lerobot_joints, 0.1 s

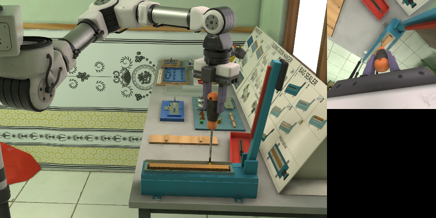R joints -54 110 83 107 69 91 -88, 703 -18 1061, 0 0 -100, 56 -83 0, 31. Torso joints 663. Base. Camera 311 -921 1423, 25 90 -36, 96 -27 1
{"j1.pos": -54.3, "j2.pos": 109.6, "j3.pos": 83.1, "j4.pos": 107.0, "j5.pos": 69.2, "j6.pos": 90.6, "j7.pos": -87.9, "grip.pos": 29, "t1.pos": 663.1, "forward.pos": 0.0, "left.pos": 0.0, "turn_left.pos": 0.0}

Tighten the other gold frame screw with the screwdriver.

{"j1.pos": -54.6, "j2.pos": 109.9, "j3.pos": 83.2, "j4.pos": 107.2, "j5.pos": 69.0, "j6.pos": 90.3, "j7.pos": -118.8, "grip.pos": 20, "t1.pos": 662.9, "forward.pos": 0.0, "left.pos": 0.0, "turn_left.pos": 0.0}
